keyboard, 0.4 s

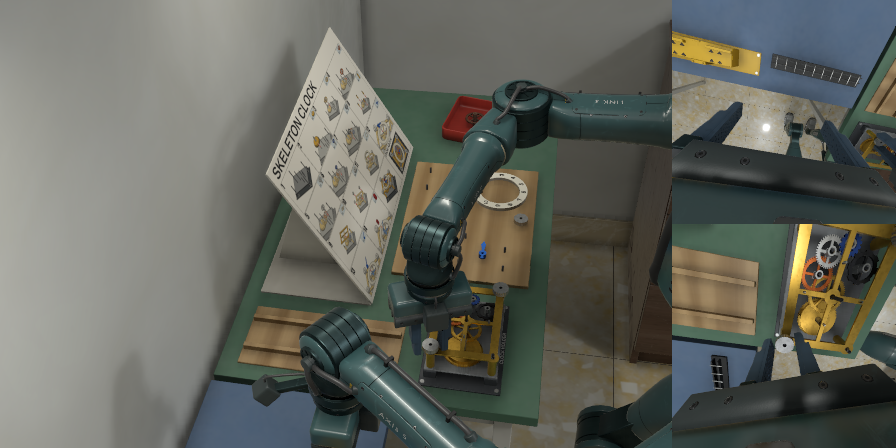R 69 1064 882, 1 100 0, 98 -1 17, 29. L -51 967 634, 0 100 0, 22 0 97, 110. Base. Camera 1139, -4 68 73, 100 7 0

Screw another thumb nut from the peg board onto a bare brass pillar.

R> q52
